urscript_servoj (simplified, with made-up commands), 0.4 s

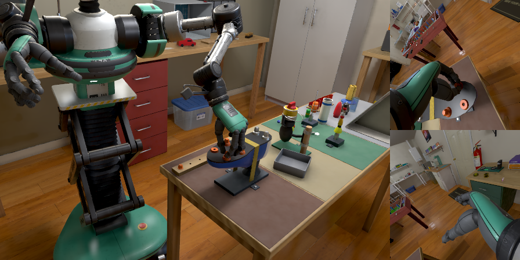R joints 62 64 -35 133 -141 78 -60, 527 -187 409, 63 56 -53, 70 -72 6, 96, tips 15 -12 123, 21 106 124, 4 106 125, -13 107 122, -28 104 102. L joints 118 48 -123 104 62 -61 83, 567 215 169, -2 0 -100, -96 -29 2, 7, tips 16 -36 123, 24 -57 125, 7 -59 125, -10 -40 59, -21 -40 53. Torso joints 267. Base. Camera 1135 -254 614, -75 47 -46, 51 86 5
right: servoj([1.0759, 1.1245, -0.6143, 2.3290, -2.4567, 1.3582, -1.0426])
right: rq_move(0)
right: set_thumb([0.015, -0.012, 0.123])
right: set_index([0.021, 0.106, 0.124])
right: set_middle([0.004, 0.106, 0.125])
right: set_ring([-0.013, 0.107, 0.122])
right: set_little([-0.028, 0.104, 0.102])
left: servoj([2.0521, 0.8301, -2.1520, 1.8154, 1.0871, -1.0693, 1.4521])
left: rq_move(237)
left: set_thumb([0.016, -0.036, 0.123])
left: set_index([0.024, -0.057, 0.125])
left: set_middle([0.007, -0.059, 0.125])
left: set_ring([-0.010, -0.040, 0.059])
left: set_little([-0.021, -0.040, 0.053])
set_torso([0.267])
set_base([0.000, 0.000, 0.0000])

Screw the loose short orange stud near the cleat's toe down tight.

right: servoj([1.0806, 1.1228, -0.6126, 2.3295, -2.4540, 1.3636, -1.0439])
left: servoj([2.0480, 0.9772, -2.1535, 1.7441, 1.4998, -0.6727, 0.3987])
left: rq_move(255)
left: set_thumb([0.015, -0.050, 0.119])
left: set_index([0.023, -0.052, 0.122])
left: set_middle([0.006, -0.051, 0.122])
left: set_ring([-0.010, -0.042, 0.056])
left: set_little([-0.021, -0.041, 0.051])
set_torso([0.266])
set_base([0.000, 0.000, -0.0001])
